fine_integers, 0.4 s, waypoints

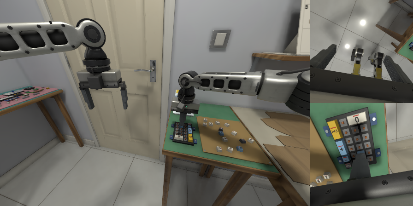R 518 -131 35, 0 0 -100, 24 97 0, 0. L 447 164 172, 0 0 -100, 0 -100 0, 110. Base. Camera 131 0 355, 88 0 -48, 0 -100 0
51849,-13080,3470,-3778,-31187,37,0,44738,16393,17216,31405,5,-6,11000,0,0,0

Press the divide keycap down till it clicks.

51920,-13163,1901,-3783,-31189,44,0,44745,16392,17212,31405,6,-8,11000,12,7,3
